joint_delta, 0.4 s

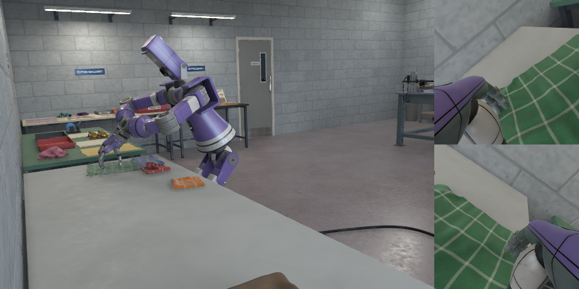R joints 106 48 -103 121 32 -76 96, 493 -146 841, 1 0 -100, 98 -18 1, 69, tips 15 5 124, 21 89 125, 4 89 125, -13 89 122. L joints 95 36 -87 108 34 -70 70, 533 56 840, 1 0 -100, -99 17 -1, 68, tips 15 -6 125, 21 -88 126, 4 -88 126, -13 -89 122. Torso joints 409. Base. Camera 905 1916 1257, -47 -86 -18, -87 48 -5

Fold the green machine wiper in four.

R473491494480472513510499t500500500i500500500m500500500r500501500 L477495494482474520505501t500500500i500500500m500500500r500501500
